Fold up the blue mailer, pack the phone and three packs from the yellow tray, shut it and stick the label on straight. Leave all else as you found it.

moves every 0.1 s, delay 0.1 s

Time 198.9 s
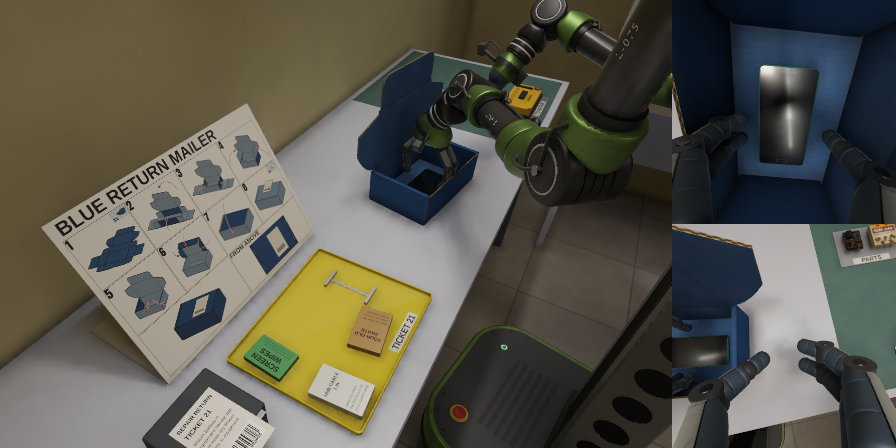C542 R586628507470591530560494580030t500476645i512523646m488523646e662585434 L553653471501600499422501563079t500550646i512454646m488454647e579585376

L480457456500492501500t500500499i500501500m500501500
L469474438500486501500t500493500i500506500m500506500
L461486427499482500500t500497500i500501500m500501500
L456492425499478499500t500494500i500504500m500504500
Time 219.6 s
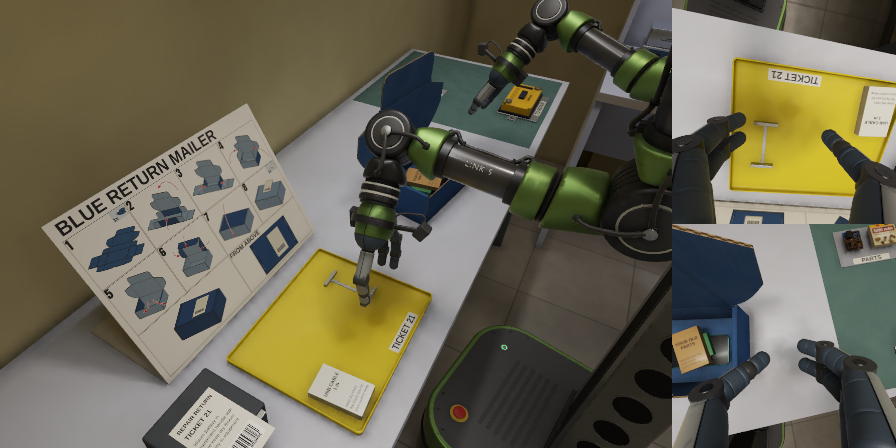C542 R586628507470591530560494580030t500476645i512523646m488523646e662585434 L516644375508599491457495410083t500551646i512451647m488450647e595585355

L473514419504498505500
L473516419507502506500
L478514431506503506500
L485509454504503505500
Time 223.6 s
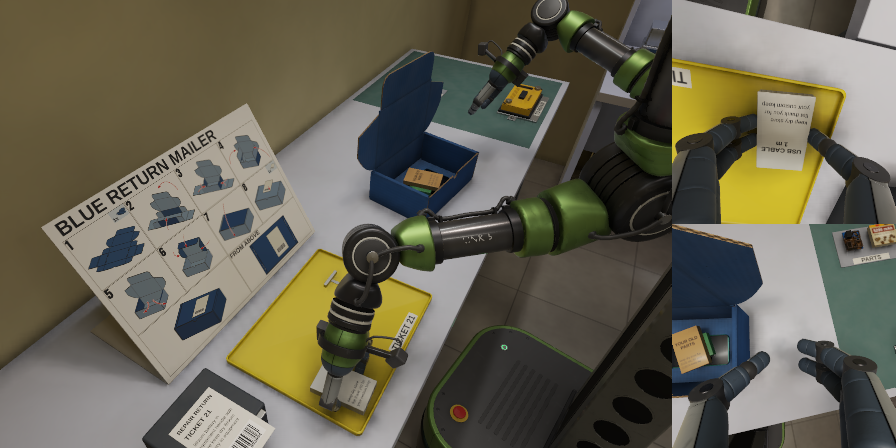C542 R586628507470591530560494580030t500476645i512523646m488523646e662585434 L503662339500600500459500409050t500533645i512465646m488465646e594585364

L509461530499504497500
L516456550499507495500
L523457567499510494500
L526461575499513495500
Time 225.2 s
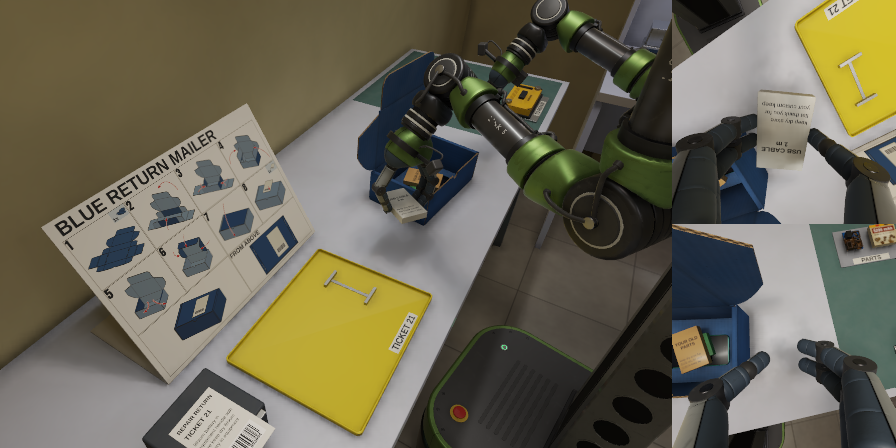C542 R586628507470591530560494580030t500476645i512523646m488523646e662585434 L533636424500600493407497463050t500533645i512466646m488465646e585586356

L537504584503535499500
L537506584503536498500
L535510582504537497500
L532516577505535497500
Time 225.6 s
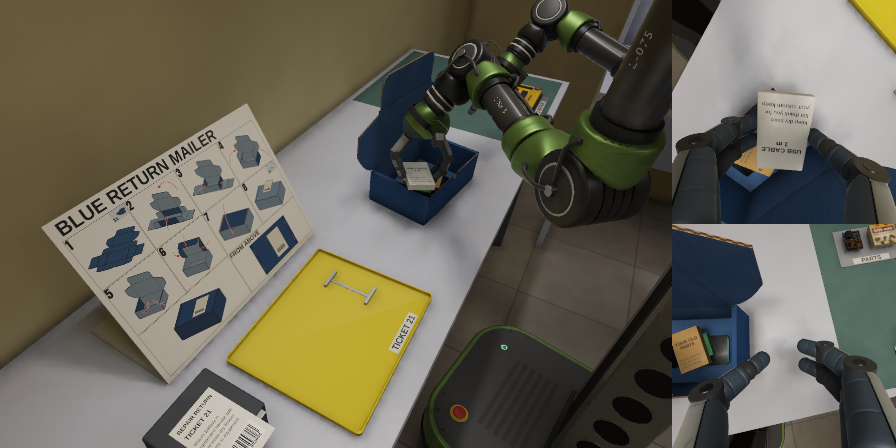C542 R586628507470591530560494580030t500476645i512523646m488523646e662585434 L544637450497600495400497500050t500533645i512466646m488465646e580586369

L523529557505526497500
L514541533504516498500
L506543514
L502536504
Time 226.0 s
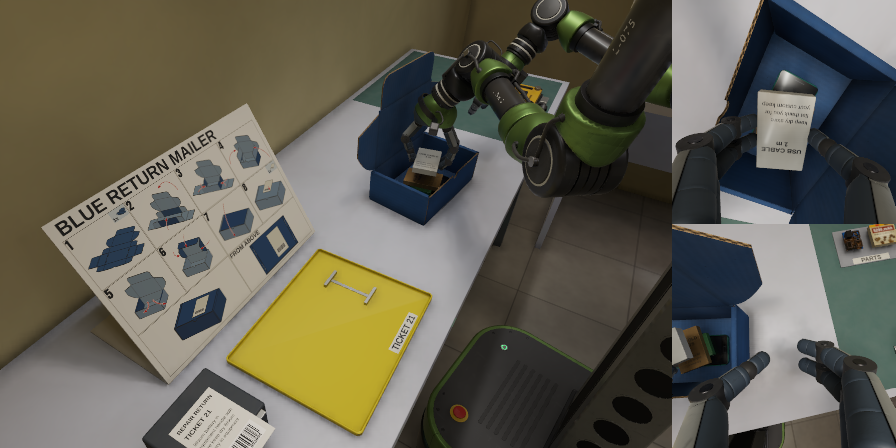C542 R586628507470591530560494580030t500476645i512523646m488523646e662585434 L552645470499600498405500530050t500533645i512466646m488465646e580584380

L500523500
hold
hold
hold
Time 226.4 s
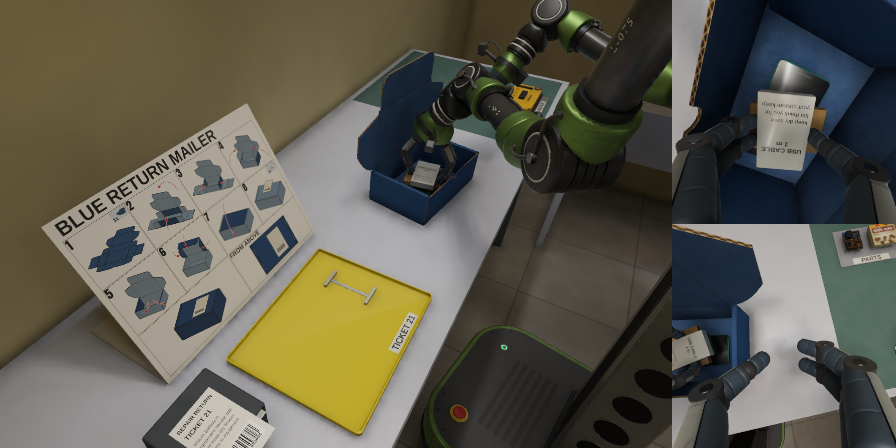C542 R586628507470591530560494580030t500476645i512523646m488523646e662585434 L552654472500600500406500533050t500533645i512466646m488465646e579584381

hold
Lt500496500i500504500m500503500
Lt500499500i500500501m500500501
Lt500502500i500498500m500498500
Lt500503500i500497500m500497500
Lt500504500i500496500m500496500
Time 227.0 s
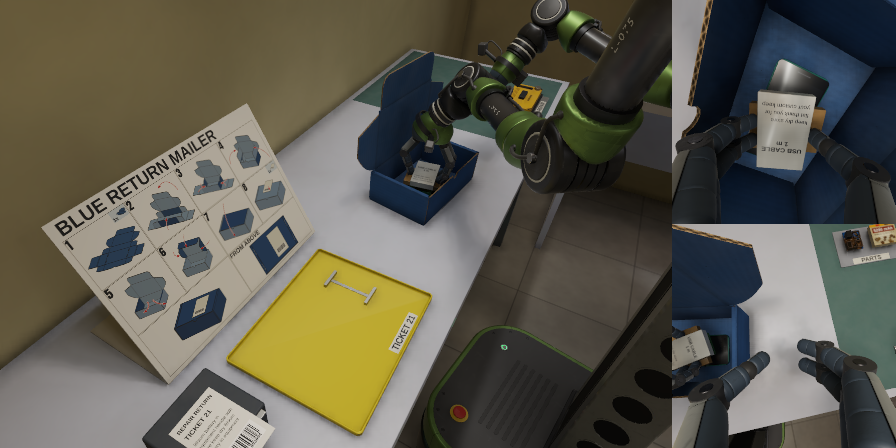C542 R586628507470591530560494580030t500476645i512523646m488523646e662585434 L552654472500600500406500533052t500534645i512465646m488465646e579584381

Lt500504500i500495500m500495500
Lt500504500i500495500m500495500
Li500495500m500495500
hold
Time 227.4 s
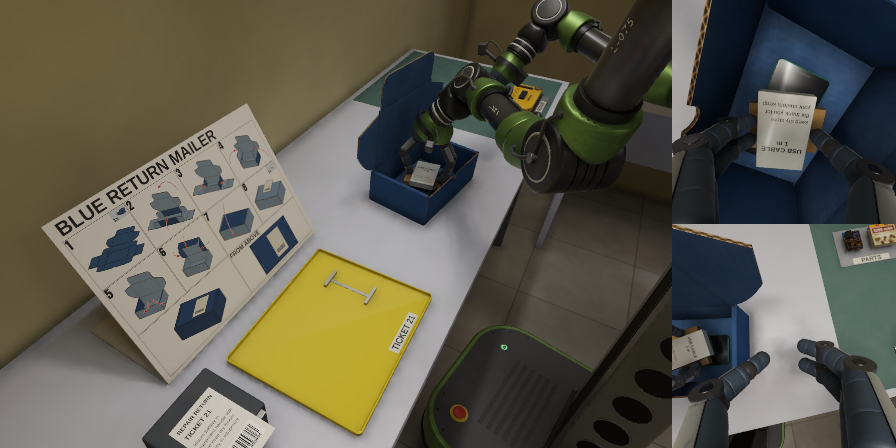C542 R586628507470591530560494580030t500476645i512523646m488523646e662585434 L552654472500600500406500533059t500538645i512462646m488462646e579584381

Lt500502500i500496500
hold
Li500497501m500502500
Li500501500m500503500
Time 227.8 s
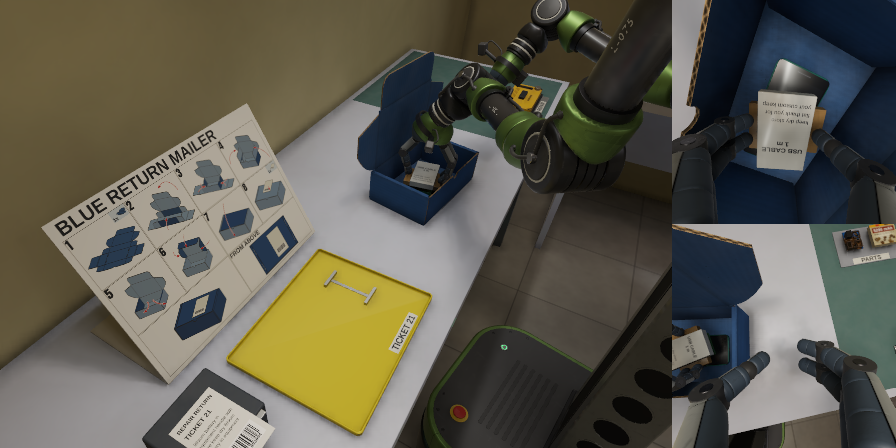C542 R586628507470591530560494580030t500476645i512523646m488523646e662585434 L552654472500600500406500533064t500540645i512458646m488458646e579584381

Li500503500
Lt500499500m500503500
hold
L500499499
L500488499499500499500
L499475499m500502500
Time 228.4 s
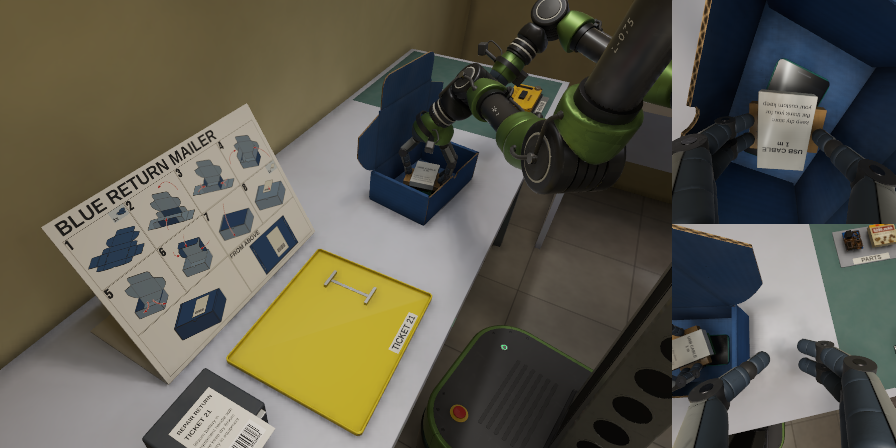C542 R586628507470591530560494580030t500476645i512523646m488523646e662585434 L552654472499600500406499533063t500540645i512460646m488460646e579584381

L499463499t500501500m500501500
R500499499501497501500 L497457496502499500500t500496501i500504501m500504501
R500495501508486503500 L489450483512497503500t500488500i500512500m500512500
R500492503516473507500 L479442469524496505500t500488500i500512500
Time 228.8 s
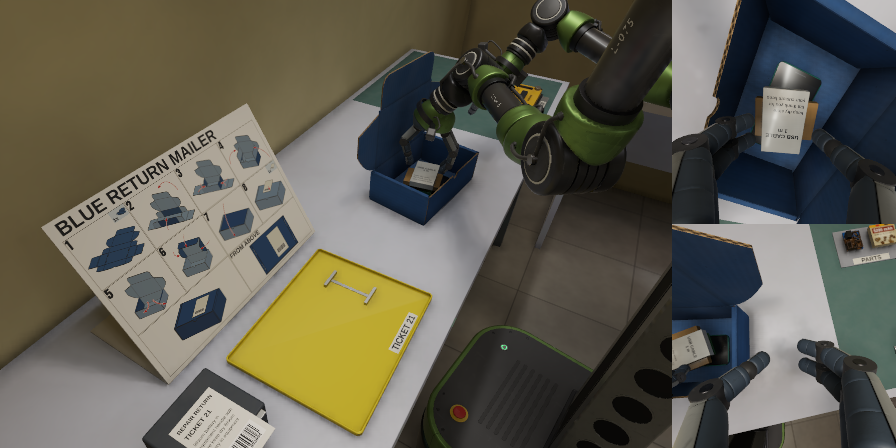C542 R586628507470591530560494580030t500476645i512523646m488523646e662585434 L552645471500600500406500533060t500539645i512461646m488462646e579584380

R500489504523463510500 L468435457530499503500t500489500i500512500m500512500
R500488504527459512500 L462432454529505498500t500498500i500502500m500502500
R499489504529460513500 L458433457522513490500t500494499i500504500m500504500
R499491505530463514500 L458437463515520483500t500499500i500501500m500501500
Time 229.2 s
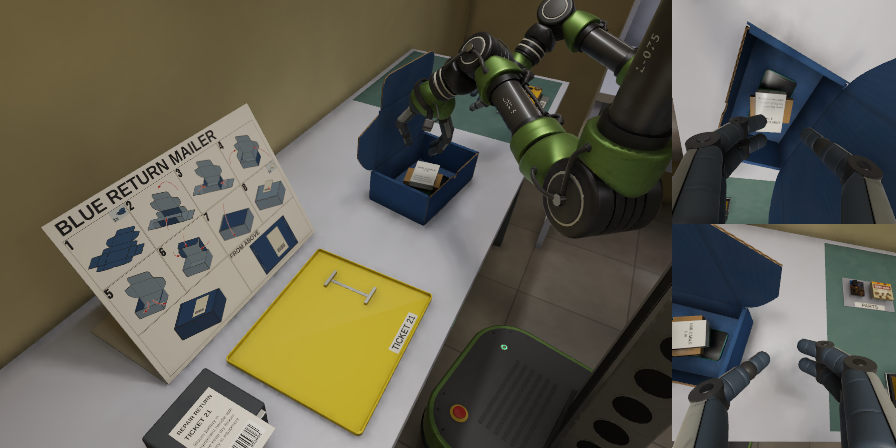C542 R585625508451580534532480593030t500476645i512523646m488523646e662585432 L544627462498597526405490530036t500526645i512473646m488475646e583586359

R499492507531464514500 L457442470508527476500t500496499i500503499m500503499
R499493507533465514500 L459448476503532471500t500500501i500503500m500502500
R499493507536465514500 L467459483501529476500t500498500i500502500
R498493506538465514500 L479474489500520484500t500501501i500500501m500500501
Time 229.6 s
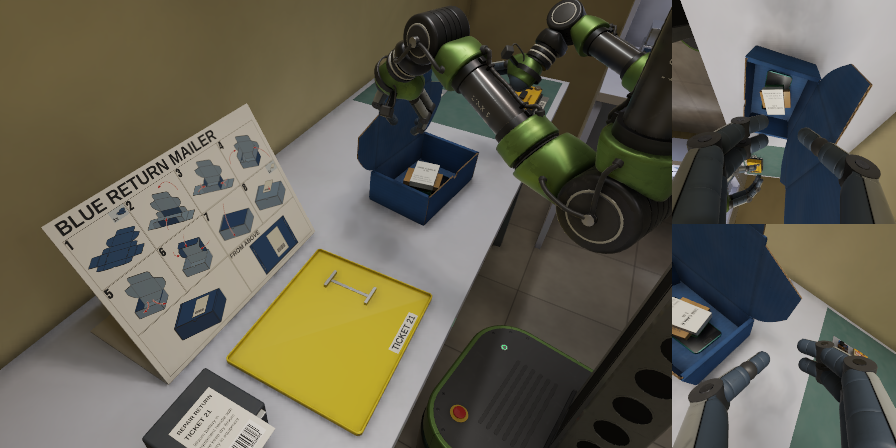C542 R585622510426559533500452588030t500476645i512523646m488523646e661584429 L532609451527590534414507551031t500524645i512475646m488476646e583586361

R499493506539465513500 Li500501500
R499492505540465512500 Lt500501500i500501500
R500492506541466510500 Lm500501500
R500493506542466508500
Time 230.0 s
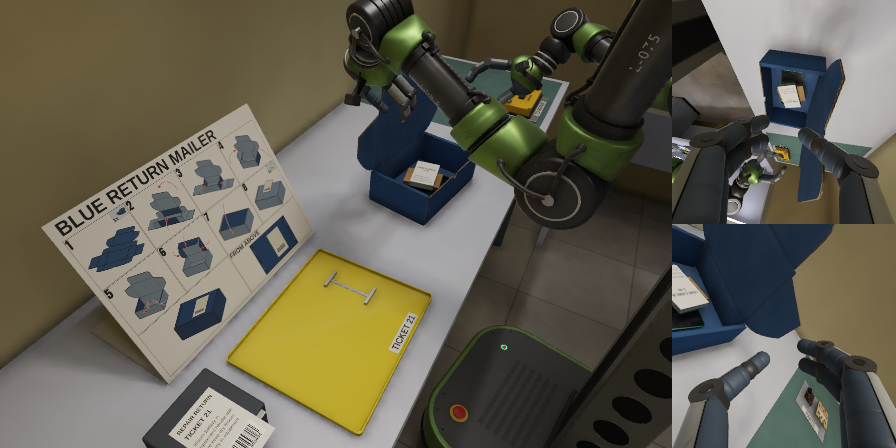C542 R583619513409535520482420557030t500476645i512523646m488523646e659584430 L526602449545585528426518565031t500524646i512476646m488476647e574586369

R499493507542467506500
R498493507542467504500
R498493506542467502500
R498492506542466501500
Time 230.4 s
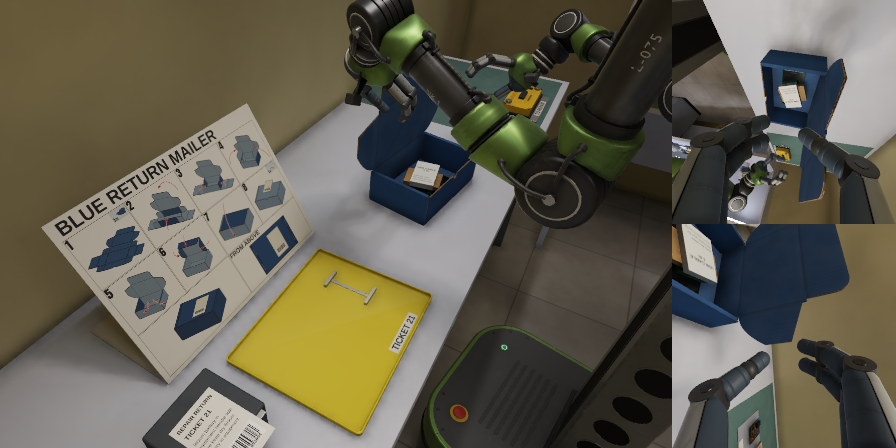C542 R583617514403523498477403508030t500476645i512523646m488523646e657585434 L527602449545585528426518565031t500524645i512477646m488477647e574586369

R498491506542466499500
R498491506542466497500
R497491505541466495500
R497490505540465493500
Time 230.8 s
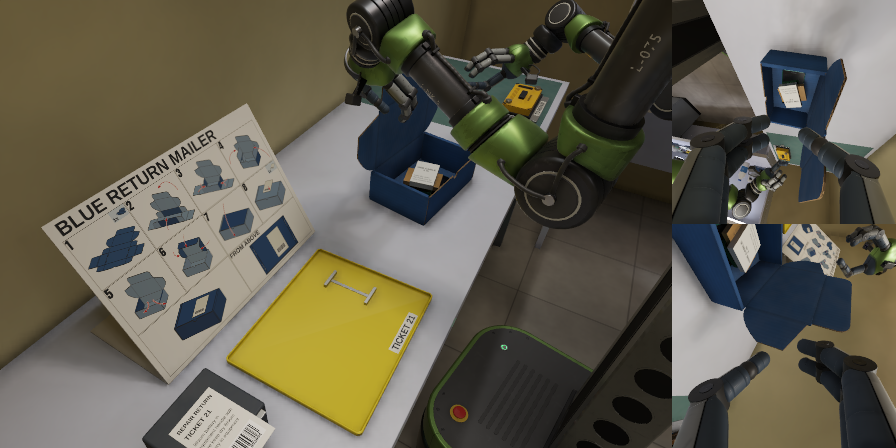C542 R582615516408529474484411457030t500476645i512523646m488523646e655586440 L527602449545585528426518565031t500524645i512477646m488477647e574586369

R497490505540465491500
R496490505539465490500
R496490504538464489500
R496490504537464488500
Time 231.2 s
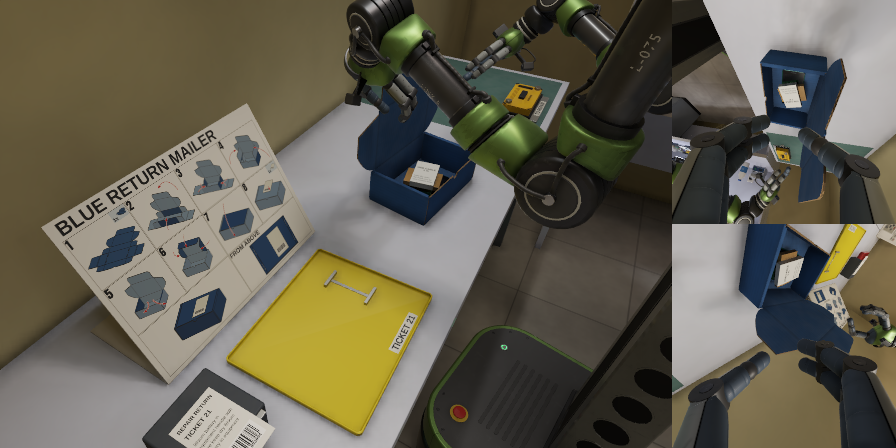C542 R581612517424551459502439420030t500476645i512523646m488523646e654586446 L527602449545585528426518565031t500524645i512477646m488477647e574586369

R496490504537463487500
R496491504535463487500
R497493502528470489500
hold
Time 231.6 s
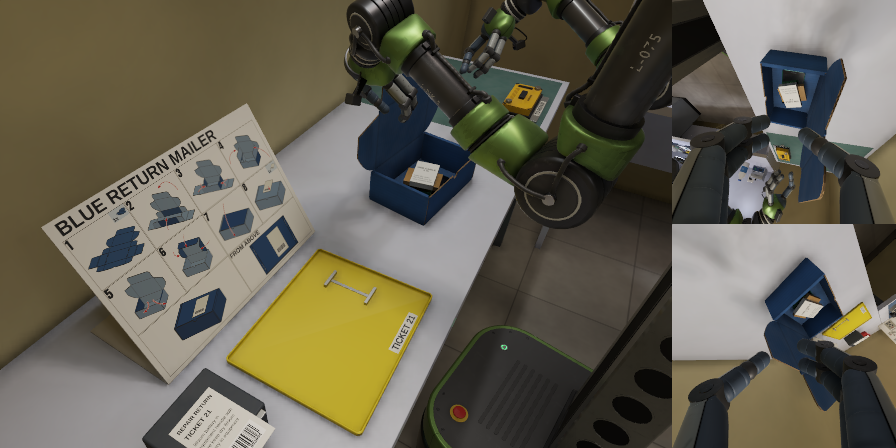C542 R580610519450577460531472409030t500476645i512523646m488523646e651586451 L527602449545585528426518565031t500524645i512477646m488477647e574586369

L501499499
hold
hold
hold
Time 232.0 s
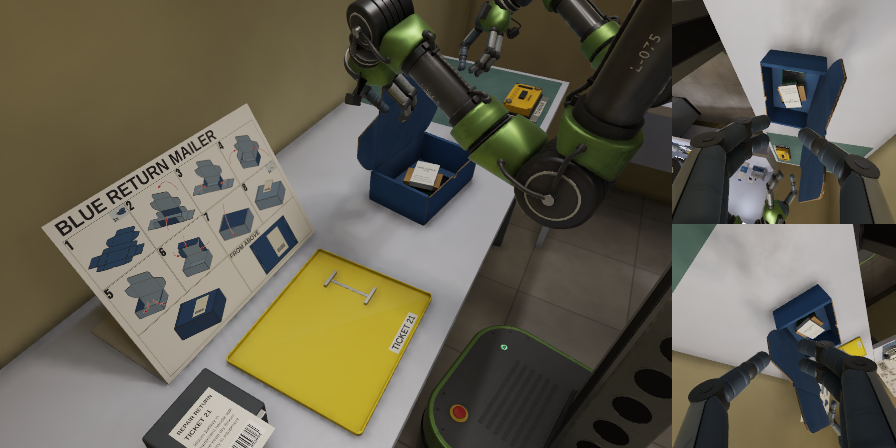C542 R580609519461585464544483412030t500476645i512523646m488523646e650586452 L527602449545585528426518565031t500524645i512477646m488477647e574586369

R500499500500500500500 B500499502
B499493513
B497484531
B496475549
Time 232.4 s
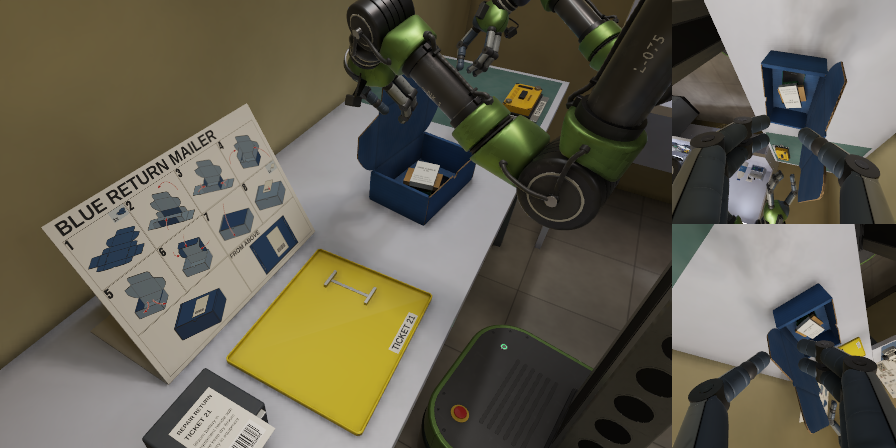C542 R578609519462585464547484413030t500476645i512523646m488523646e650586453 L526602447545585529425518563031t500524645i512477646m488477647e575586369

B496470559
R504500501 B496469561
B496472555
B496479542
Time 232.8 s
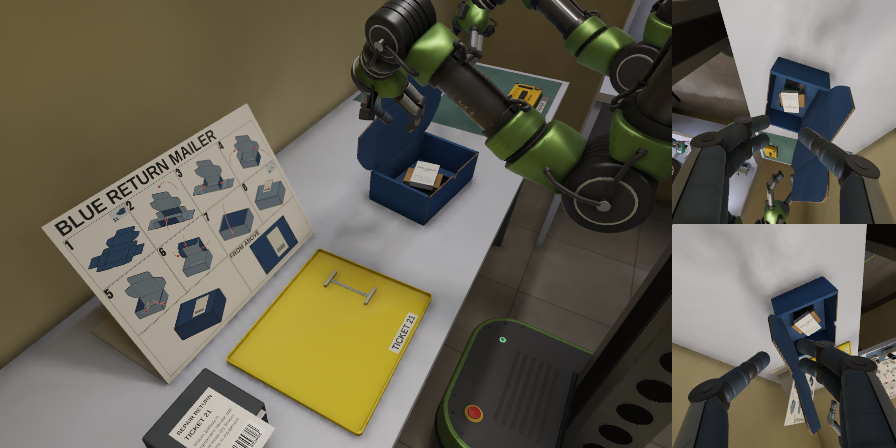C542 R567609517468585458560483422030t500476645i512523646m488523646e649586463 L528602437539585536415518550031t500524645i512477646m488477647e588586368

B498488524
hold
hold
hold
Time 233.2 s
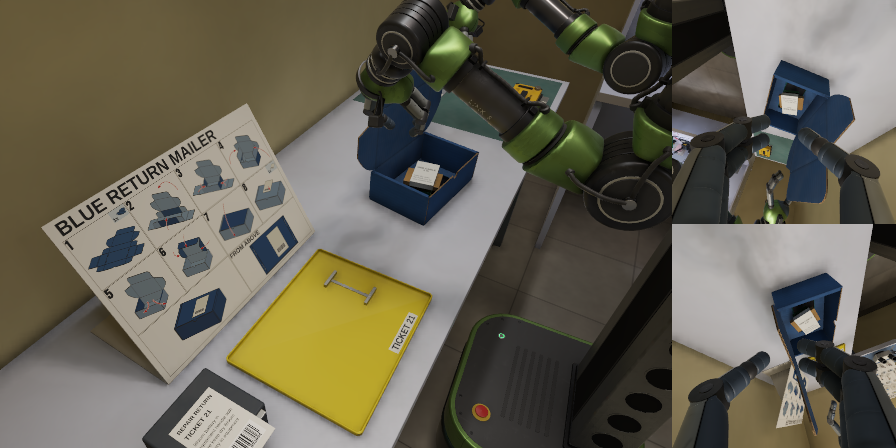C542 R563609516471585456565483426030t500476645i512523646m488523646e647586468 L529602434537585538412518545031t500524645i512477646m488477647e595586368

hold
hold
hold
hold
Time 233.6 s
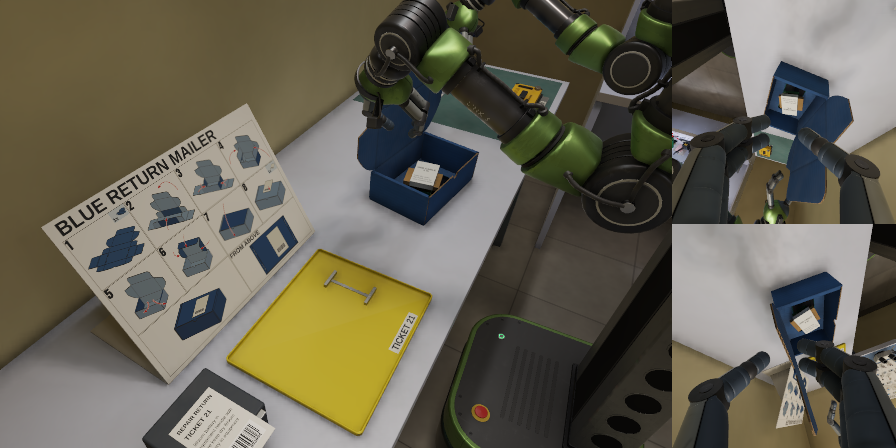C542 R563609515471585456565483426030t500476645i512523646m488523646e647586468 L529602434537585538412518545031t500524645i512477646m488477647e594586368

hold
hold
L484506516
R501499500 L467513533501500501500
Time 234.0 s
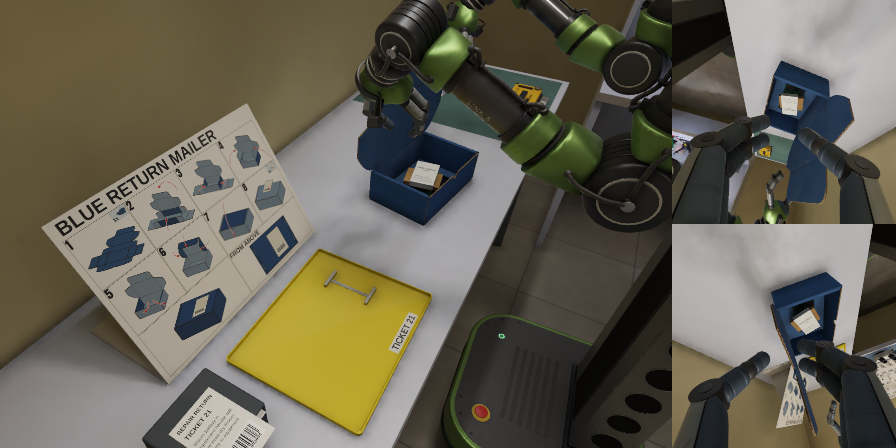C542 R563609515471585456565483426030t500476645i512523646m488523646e647586468 L529602434537585538412518545031t500524645i512477646m488477647e594586368

L452519548
L449520551
L462515539
L479508522
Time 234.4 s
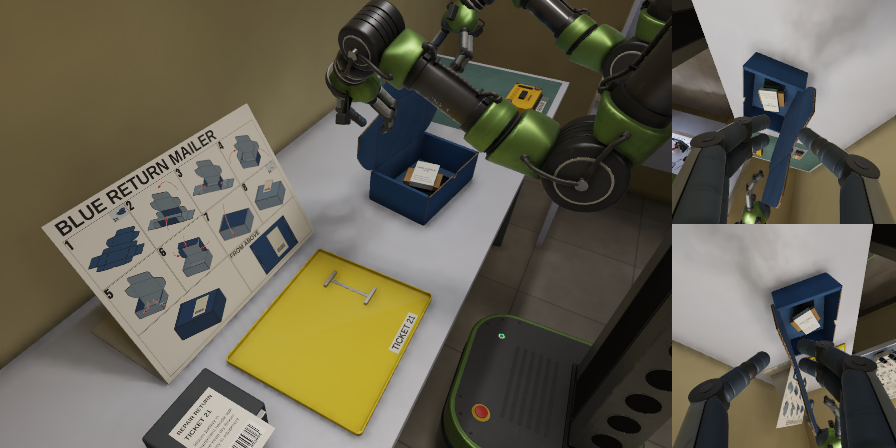C542 R563609516471585456565483426030t500476645i512523646m488523646e647586468 L515608447537585539413518545031t500524645i512477646m488477647e583583375

hold
hold
hold
hold
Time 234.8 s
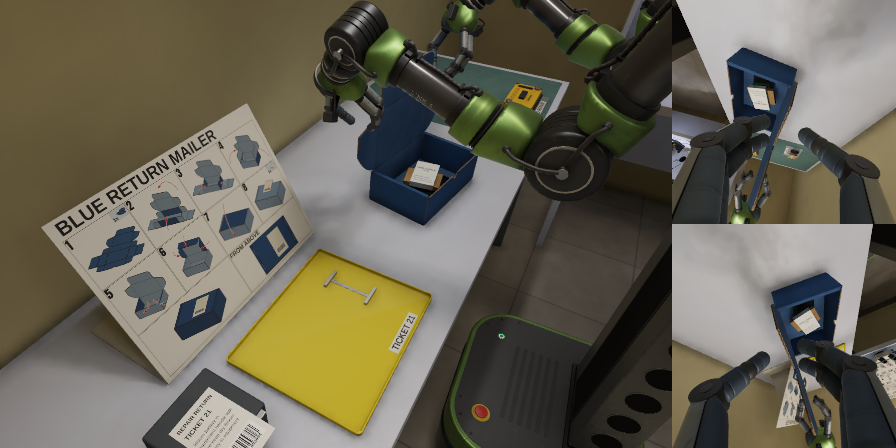C542 R563609516471585456565484426030t500476645i512523646m488523646e647586468 L511609451536585539412517545031t500524645i512477646m488477647e578581379

R497509495500501500500t500502500i500499500m500499500 L504510505t500498500i500501500m500502500
R494519490t500508498i500494499m500495499 L508519509500500501500t500493498i500505499m500506498
R492528485t500503499i500498499m500498499 L513528513t500497499i500502499m500503499
R492529484t500508498i500494499m500494499 L514529513t500492497i500506498m500507498
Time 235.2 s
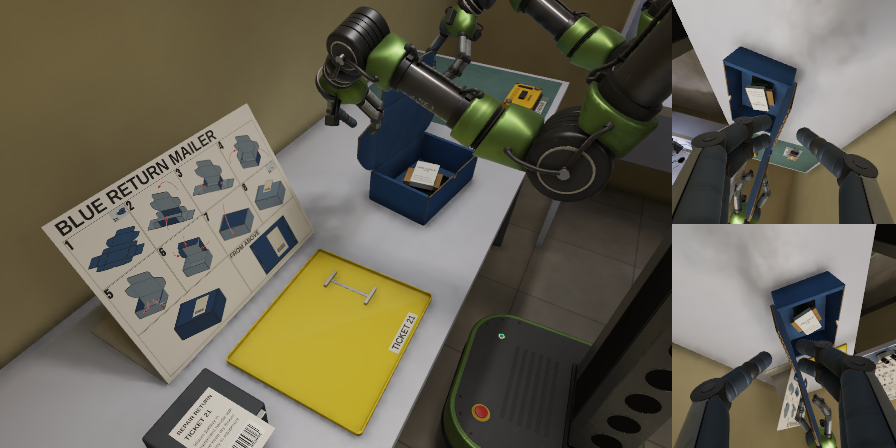C542 R562613514471585456564483425023t500480645i512520646m488521646e648586467 L512613453536585539412517545024t500521645i512479646m488480646e579582379

R494521488t500502501i500497501m500497501 L511521509t500498501i500503501m500503501
R497512493 L507512505
Rt500501502i500497501m500497501 Lt500500502i500502501m500502501
Rt500503501i500495500m500496500 Lt500497501i500504500m500504500
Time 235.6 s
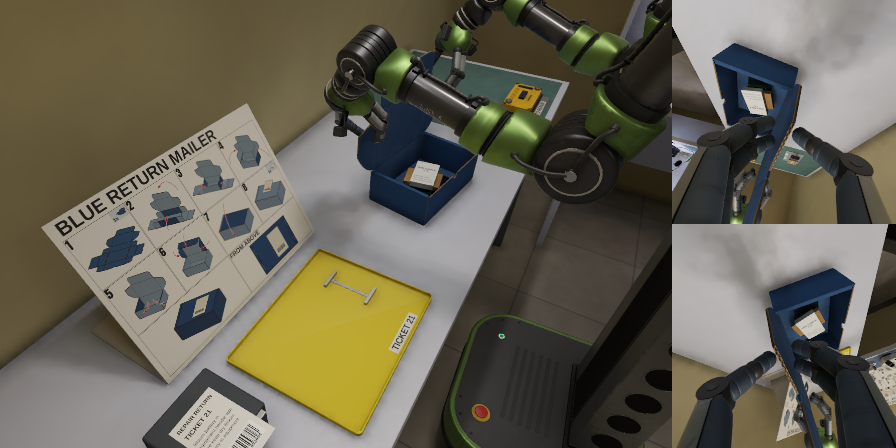C542 R560619511471585456564483425017t500483645i512517647m488518647e650586465 L515619456536585539412516545018t500518645i512482647m488484647e582582378

Rt500505500i500495500m500495500 Lt500496500i500505500m500505500
Rt500506500i500495500m500495500 Lt500495500i500505500m500505500
Rt500506500i500495500m500495500 Lt500495500i500505500m500505500
Rt500505500i500495500m500495500 Lt500495500i500505500m500505500
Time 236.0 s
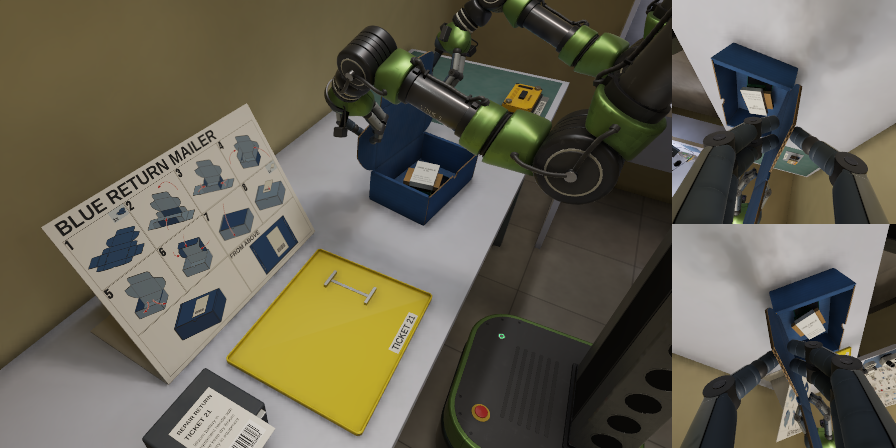C542 R560619510471585456564483425007t500488646i512512647m488512647e650586465 L515619456536585539412516545009t500514645i512487647m488488647e582582378

Rt500506500i500495500m500495500 Lt500495500i500505500m500501500
Rt500500499i500495500m500499500 Lt500497500i500505500
Rt500508496i500495498m500493497 Lt500501500i500505500m500499499
Rt500515491i500490494m500487493 Lt500495498i500503499m500506498
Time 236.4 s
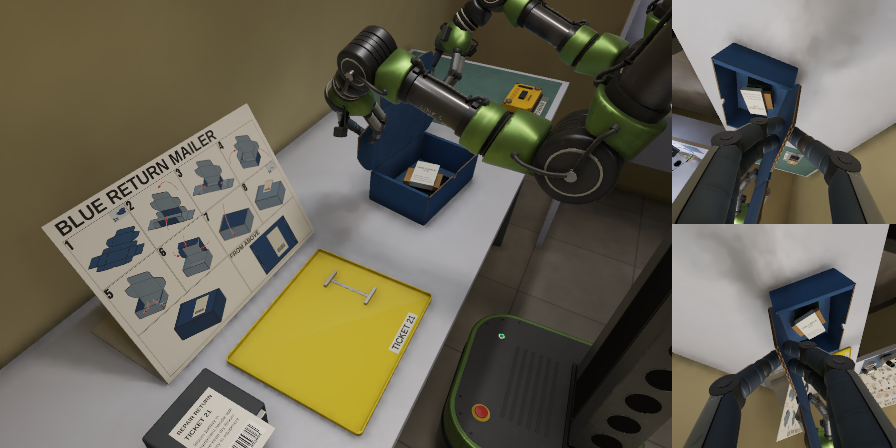C542 R560619511471585456564483425001t500490646i512507647m488511648e650586465 L515619456536585539412516545002t500510646i512493647m488489647e582582378

Rt500521488i500487492m500482491 Lt500487494i500508496m500513495
Rt500520489m500483492 Lt500480489i500513492m500518492
Lt500480489
L501499499500501500500i500513493m500517492
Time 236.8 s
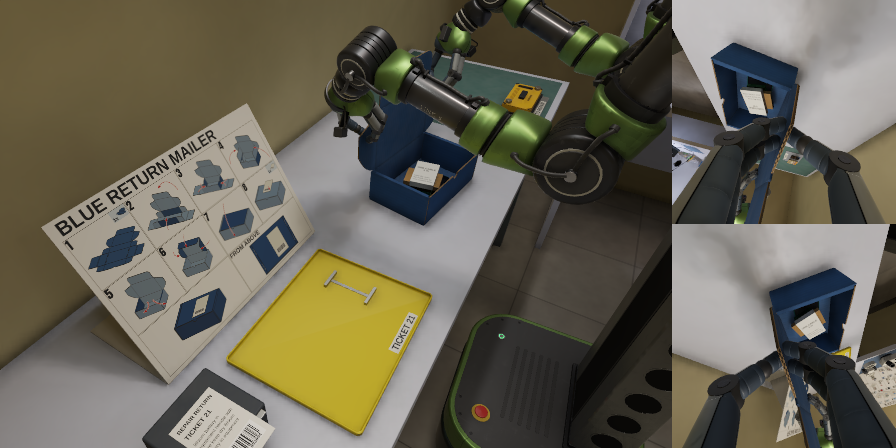C542 R559620510471585456564483425000t500493644i512506645m488509646e650586465 L516619456536585539412516545000t500508644i512495645m488491646e582583378

R502498499500499500500t500518491 L501499498
R503499497 L502499497
R506499494500505500500 L506499495500497500500
R508499491500513500500 L509499494500490500500
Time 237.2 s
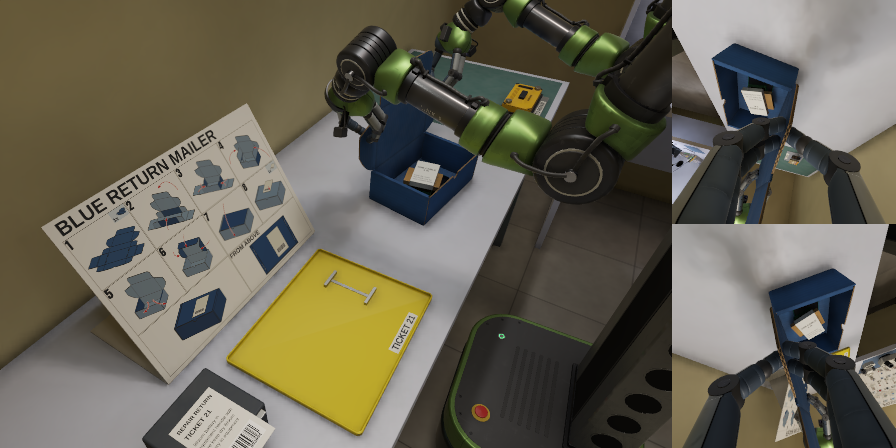C542 R560619510471585456565483426000t500493644i512506645m488509646e650586465 L516619456536585539413516546000t500507644i512495645m488491646e582582378

R510499487500524501500 L514500493501479500500
R510499485500533501500 L517500494501469500500
R508499483500539501500 L518500496501462500500
R505499483499541501500 L518499499501459500500
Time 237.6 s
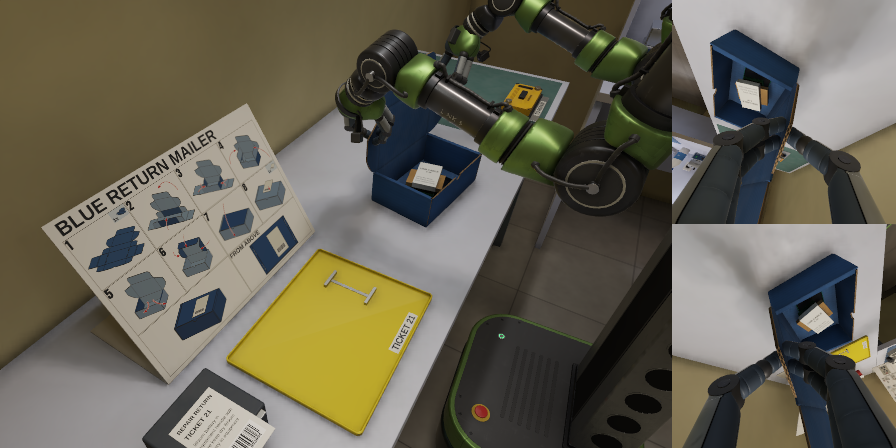C542 R563620507461585464544483412000t500493644i512505645m488509646e657586459 L519620454527585546405516525000t500507644i512495645m488491646e588584374

R502499483499542501500 L517500502501458500500
R499500483499542501500 L516500504501458500500
R497499484500543501500 L516500505502458500500
R496499485500543501500 L515500507502458500500
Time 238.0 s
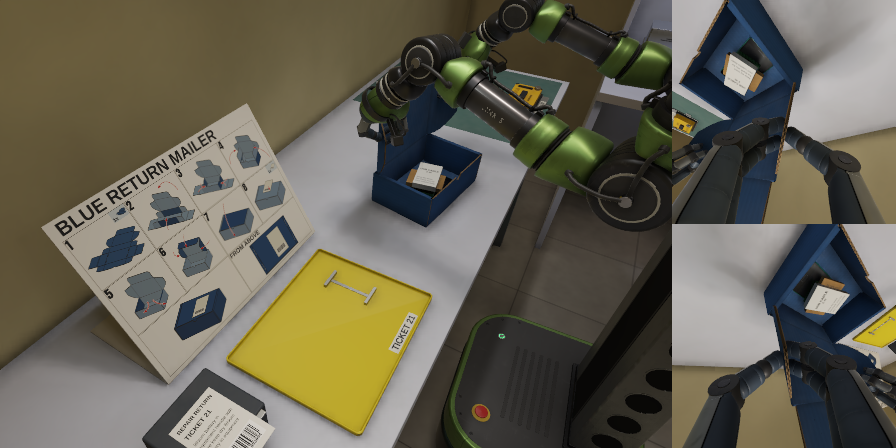C542 R564619503449585484501483402000t500493644i512507646m488507646e667585454 L523619454504585553403516481000t500508644i512494645m488493646e598586369

R494499485500543501500 L515500508502458500500
R493499486500542501500 L513500510501458500500
R492499486500542501500 L512500510501458500500
R492499487500540501500 L511500511501460500500
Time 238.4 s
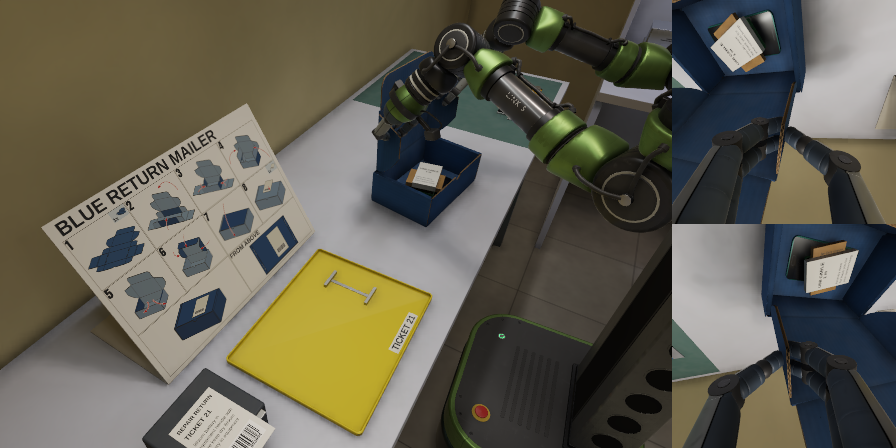C542 R562619499447584509457482411000t500493644i512507646m488507646e668585459 L527619456480584551421517441000t500507644i512494645m488493646e600586368

R493499490500529501500 L509500508501470500500
R496499494500517501500 L506499505
R498499496
hold
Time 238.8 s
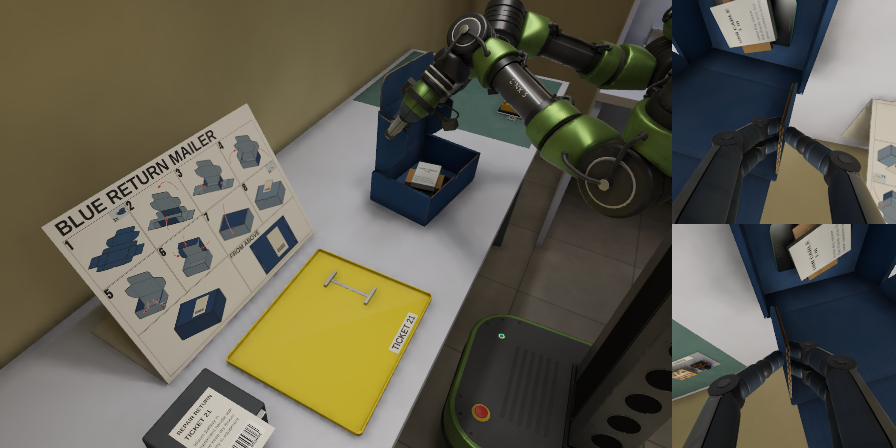C542 R560619497451584525432482429000t500493644i512507646m488508646e660586462 L529620458465584542444517419000t500507644i512494645m488493646e598585373

L502499501
hold
R504502494502501504500 L506503498504499503500
R511507487507504511500 L514508492510496509500
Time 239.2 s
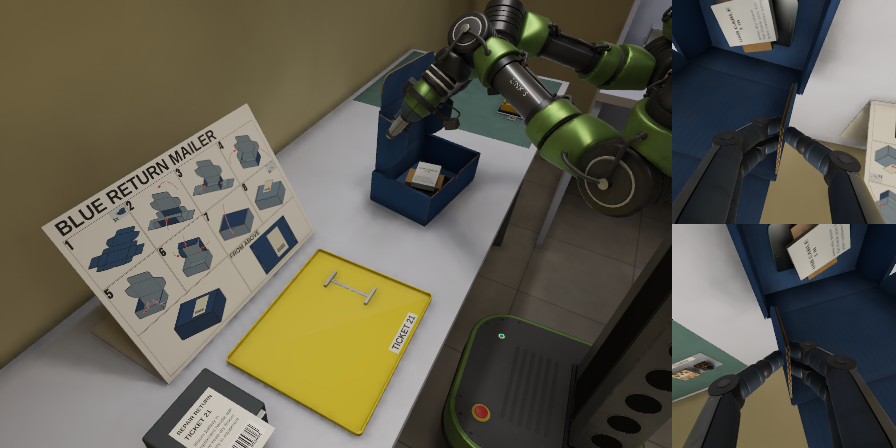C542 R561619497452584526431482430000t500493644i512507646m488508646e660586462 L529619458465584542444518419000t500507644i512494645m488493646e598585374

R519514480513505518500 L522514485516495516500
R524519476516503523500 L527520480520497520500t500482491i500515493m500515494
R526525477518498524500 L527525479521501522500
R525529479519494524500 L524530479520505523500
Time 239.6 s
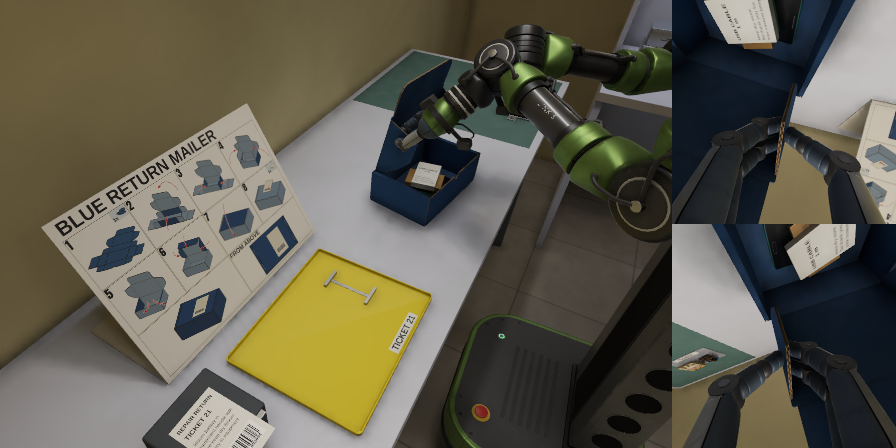C542 R566623492439569539432479430000t500493644i512507646m488508646e671584464 L535623454450569552445521419000t500507644i512494646m488492646e604586362

R523533482519492522500 L521534481518507523500
R521537485519492520500 L518537483516509523500
R518540488519492518500i500485493 L515540485515509523500
R515542491520492517500 L513542487513508523500t500483491i500516492m500515493
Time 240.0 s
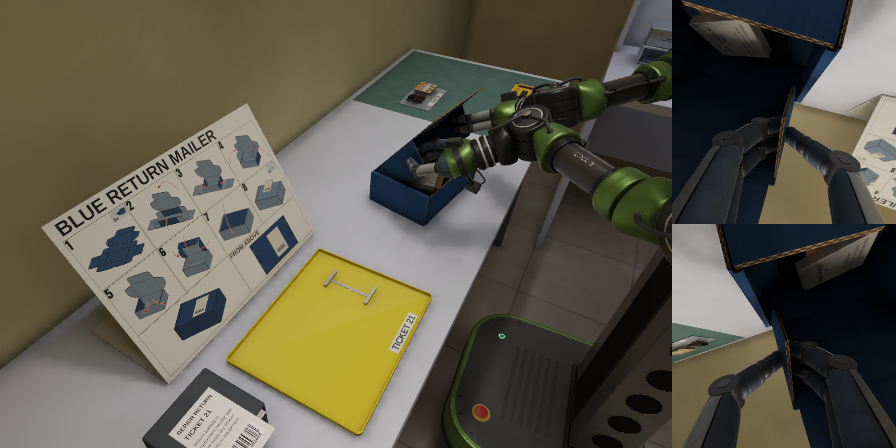C542 R573632487423543546442479421000t500493644i512507646m488508646e684580472 L541632448439543566435520427000t500507644i512493646m488492646e609584345

R511536493517493514500t500509496i500492496m500492496 L511536491511507519500t500491496i500509496m500508497
Rt500499500i500499500m500499500 Lt500501500i500500499m500501500
Rt500498500i500501500m500501500 Lt500501500i500499500m500498500
Rt500497500i500502500m500502500 Lt500502500i500497500m500497500
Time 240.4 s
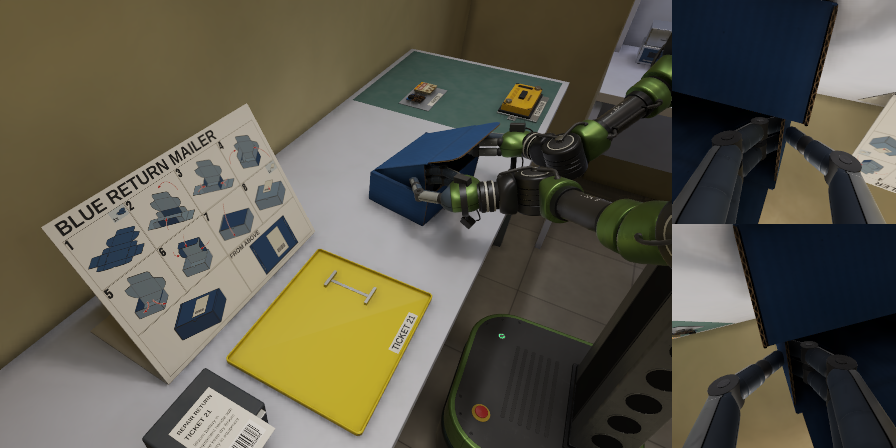C542 R576641485415523547450486415000t500492644i512508647m488509646e681581477 L543641445437523574427514433000t500509645i512493646m488492646e608583342

Rt500497500i500504500m500504500 Lt500502500i500496500m500496500
R500500499500500500500t500492500i500509500m500508500 Lt500508500i500491500m500491500
Rt500489500i500510500m500509500 Lt500512500i500490500m500490500
Rt500488500 Lt500512500
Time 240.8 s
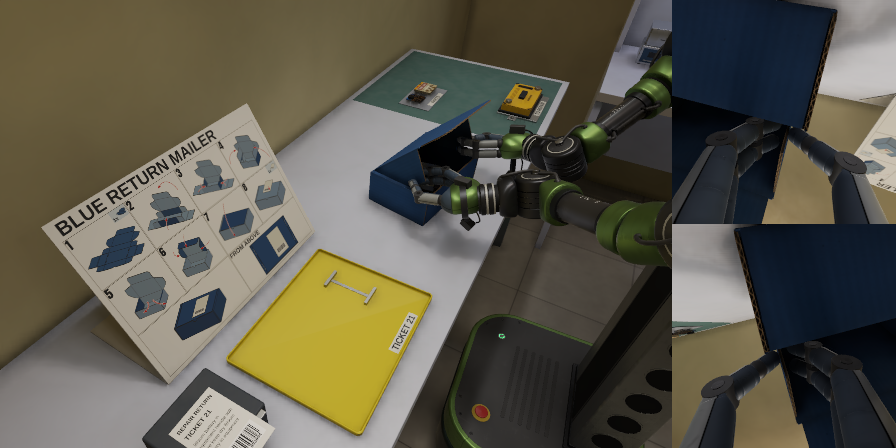C542 R576642485414523546450486415011t500485645i512514647m488514646e680581477 L544642445437522575426514434011t500515645i512487646m488486646e608584342

Rt500493501 Li500495500
Rt500499501m500502501 Lt500501500
R503499499 L502498497t500498500
R517493493 L511493485
